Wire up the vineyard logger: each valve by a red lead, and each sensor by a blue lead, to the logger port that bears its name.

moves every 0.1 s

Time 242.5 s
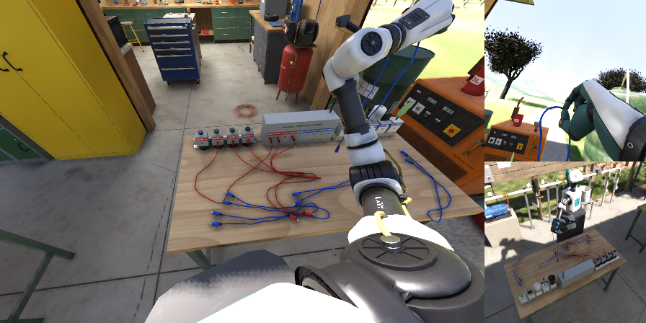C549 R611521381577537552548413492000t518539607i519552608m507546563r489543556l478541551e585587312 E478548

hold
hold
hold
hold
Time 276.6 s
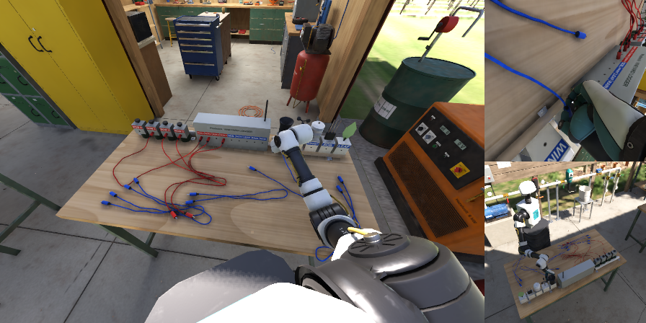C549 R551644403540567562411544509000t518536604i519557607m507545563r490543556l478542550e564617298 E478548

hold
R501495510
hold
hold
R500495508
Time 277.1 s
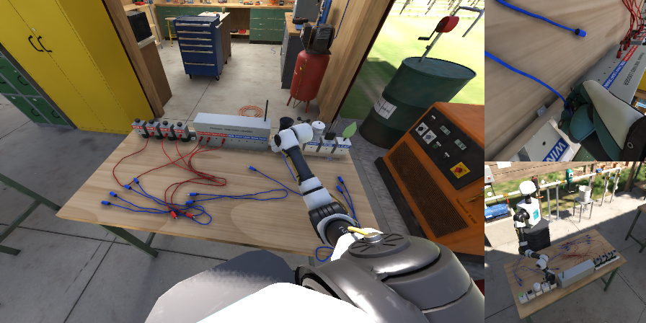C549 R551644403540567562411544510000t518536604i519557607m507545563r490543556l478542550e564616298 E478548

hold
hold
Rt503521489i505478485
R500495508t502519490i504480487
Rt502518491i504481488
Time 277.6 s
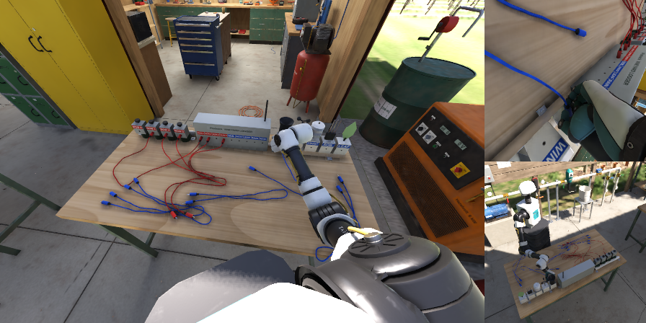C549 R551644404540567563411544510000t518537604i519557607m507545563r490543556l478542550e564616298 E478548

Rt502517492i504482489
R500496503t502516492
R499498498t502516493i504483490
R499498496
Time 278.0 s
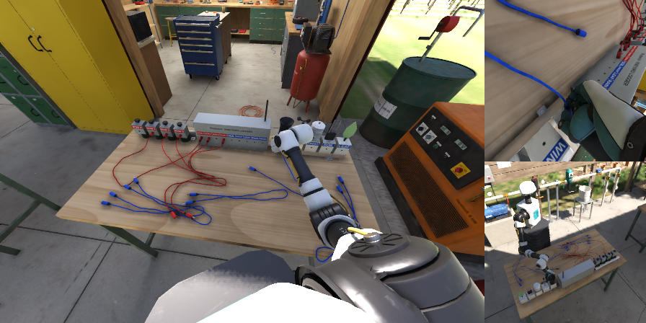C549 R551644402540566563411544510000t517536604i518557608m507545563r490543556l478542550e564616297 E478548

Rt502512495i503487493
Rt501504498i501495498
Rt501499500i500501500
Rt501497500i500503499
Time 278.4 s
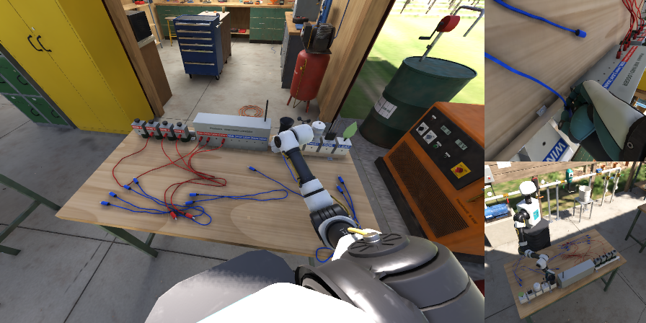C549 R551644402540567563411544510002t517535605i518559609m507545563r490543556l478542550e565617296 E478548

Rt501495500i500504499
hold
Rt500498500
Rt500500501i500502500m500499505r500498503l500499503
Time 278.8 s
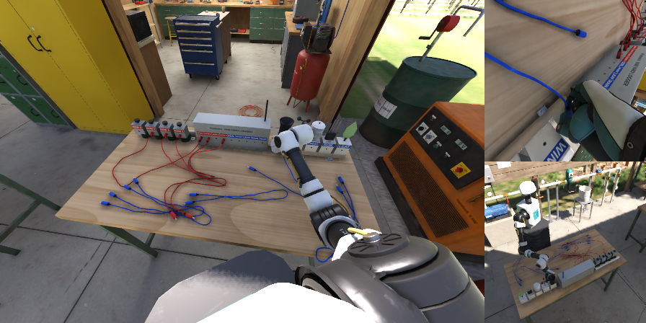C549 R551644402540567563411544510008t518531604i518562608m507545563r490543556l478542551e565617296 E478548

R498497497t499499501i499502500m500499506r500498506
R494491491500498500500m500500506r500499504l501498506
R489486484500496502500t500499501m500500506r500500502l500499503
R484485478501489505500m500500505r500500502
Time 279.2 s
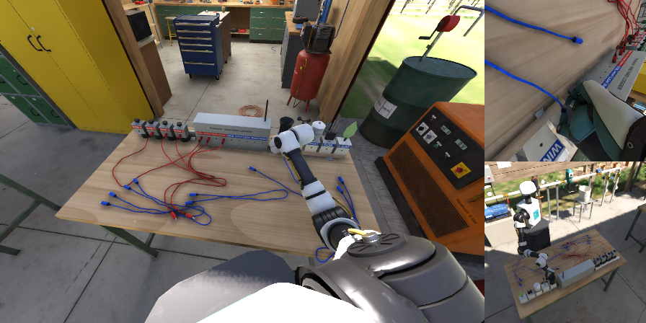C549 R549641398537567564410543507009t517530606i518564608m507544571r490541561l478540556e566617294 E478548

R481488475501481508500m500499504l500500502
R480494475501475510500r500500502
R480497476500473511500r500500502
R481499477499473511500r500500502l501500502
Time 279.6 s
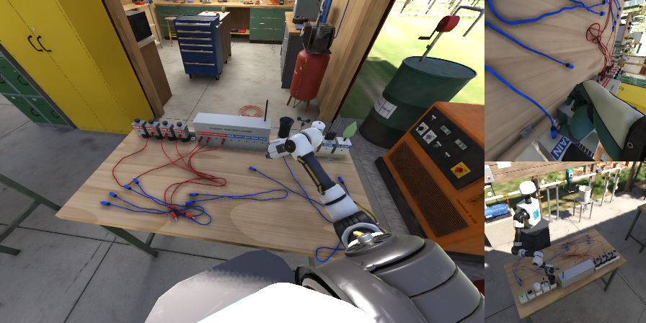C549 R540640390507569572407531478009t518530606i518564608m507543574r490541564l478540558e579614289 E478548

R481499478499472511500r500500502
R480500479498471512500
R480500479497471512500r500499501
R479499479495470512500r500499501
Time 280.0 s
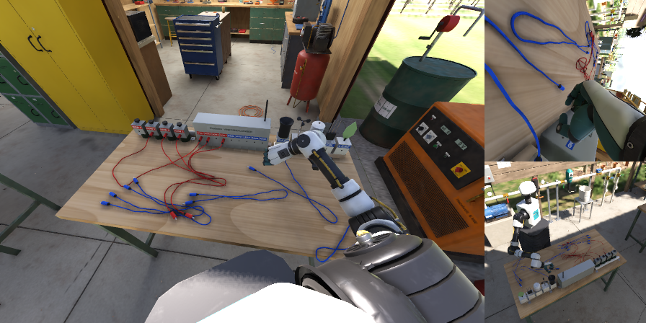C549 R532640381471570565418517445009t518530606i518564608m507543574r490541565l479540559e587608290 E478548

R478500479495470512500
R477502482494471512500
R477507485494475510500
R478512491496482507500
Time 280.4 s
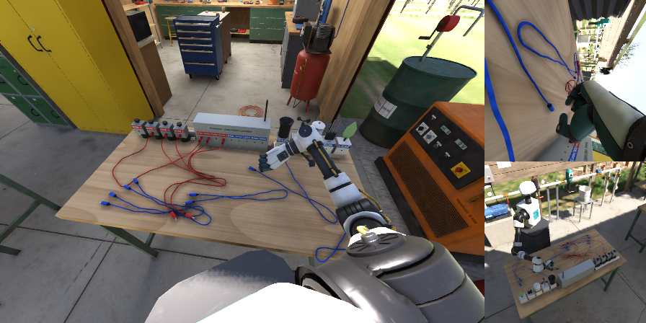C549 R522642374441568544442502419009t518530606i518564608m507543574r490540566l479540559e581608296 E478548

R482517496498489503500
R489512499
R495505500
hold
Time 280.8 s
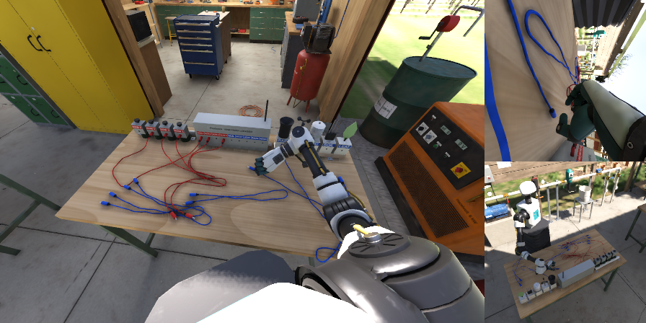C549 R518647373437567540447500415009t518530606i518564608m507543574r490540566l479540559e573611299 E478548

hold
hold
R494504502500500500500
R489509505
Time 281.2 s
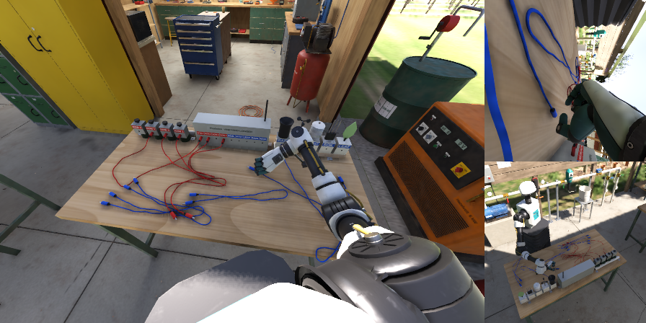C549 R517648374437567540447500415009t518530606i518564608m507543574r490540566l479540559e572611299 E478548

R485513507500499500500
R486513508500499500500
R490513506
R494513503
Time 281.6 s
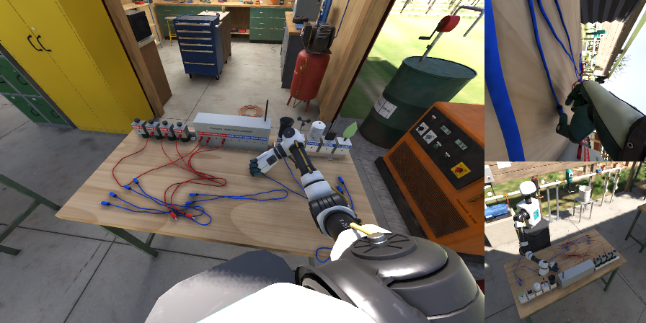C549 R513653377436567539448500415009t518530606i518564608m507543574r490540566l479540559e564612302 E478548

R498510500
R499507499t500505500i501495500
hold
Ri501495500
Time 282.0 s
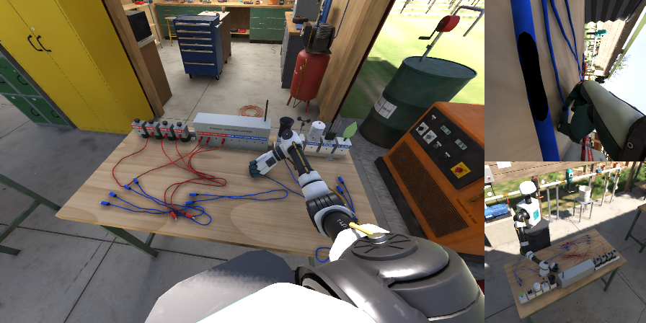C549 R513656377436567539448500415003t518534606i518561608m507543574r490540566l479540559e562612303 E478548

Ri500495500
R500500499t500499499i500497499
Rt501506496i502492495m500500498r500501498l500500498
Rt502513493i503487492m500500497r500500497
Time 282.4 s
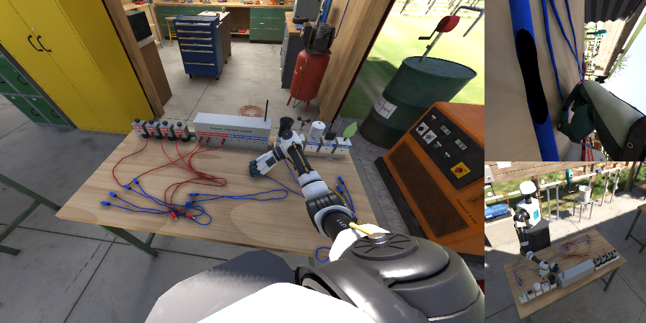C549 R513656377436567539448500415002t518534605i519559607m507543573r490541565l479540558e562612303 E478548

Rt502515492i503486491m500500497l501500497
Rt502516492i502484491m500500497r500500497
Rm500500497r500500497l501501498
Rm500500497r500500497l500500498
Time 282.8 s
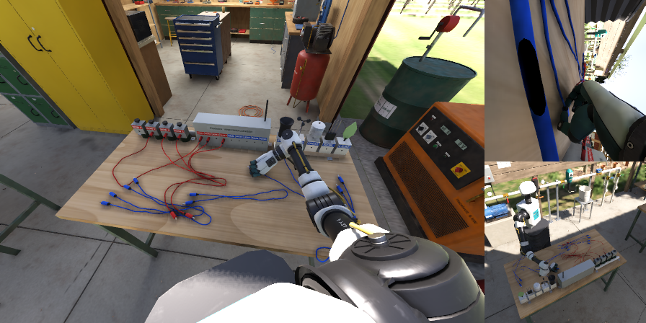C549 R513656377436567539448500415002t518534606i518559608m507543569r490540561l479540555e562612303 E478548

R499499498m500500497r500500497l500500498
R499497499
R499494499t502516491m500500497r500501497l500501498
R499488499t502514492i503486491m500500497l500501498
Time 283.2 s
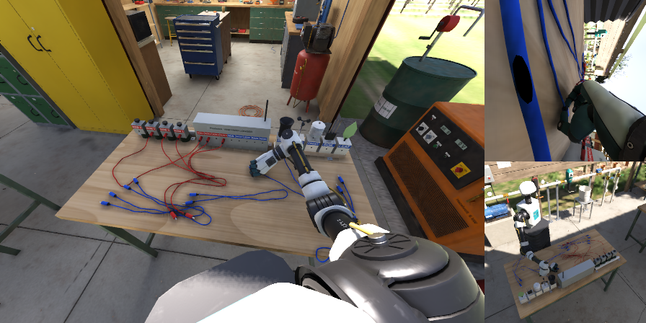C549 R512655377437567539448500415002t518534606i518559608m507543565r491541558l479540553e562612303 E478548

R497480498500501500500t501510495i502490494l500501498
R493474498500504500500t500507496i501492496m500501498r499501498l500501498
R484474498500512500500
R476479498500520500500m500501499r499501499
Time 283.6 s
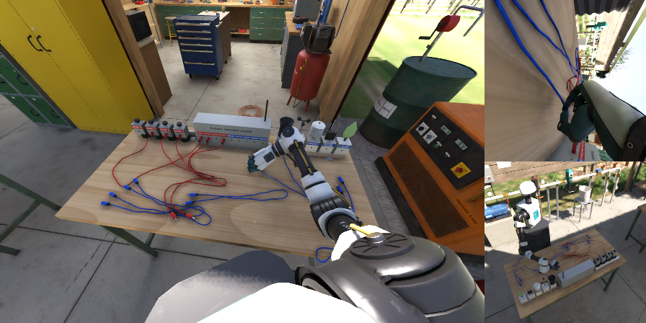C549 R509647377441567545440500420002t518534606i518559608m507544563r490542556l478542551e565613301 E478548

R470484498500526500500t501509496i502491495r500502500
R468487498501529500500t501511495i502489494m500501500
R469489498501530500500t501512494i502488493
R472490498500530501500t502514492i503486491
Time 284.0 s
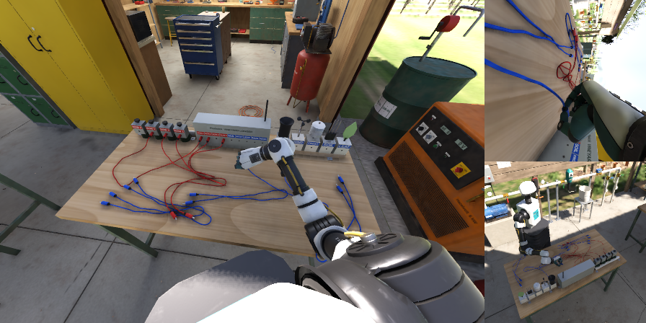C549 R498643378462567563414500448003t518534606i518559608m507545563r490543556l478542551e561622289 E478548

R477491500500529501500t502516491i504485490
R483492501501529500500i504484490
R494494506501529499500
R507497513500530500500
